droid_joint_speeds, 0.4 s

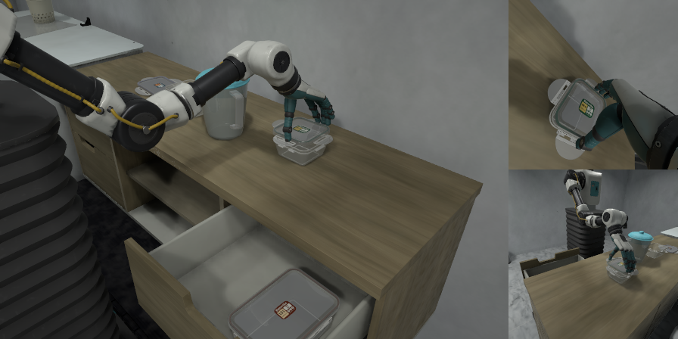R joints 39 4 68 -4 -68 -6, 647 -297 909, 2 -19 -98, 100 3 1, 96, tips 15 -15 121, 21 110 122, 4 110 123, -12 106 122, -28 104 102. Torso joints 389. Camera -76 -858 1379, 59 60 -54, 71 -70 0

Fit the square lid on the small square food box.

[0.00, 0.00, -0.02, 0.00, 0.02, 0.00, 0.01, -0.002, 0.000, 0.001, 0.000, 0.000, 0.000, 0.000, 0.000, 0.000, 0.000, -0.003, 0.000, 0.000, -0.003, 0.003, 0.000]
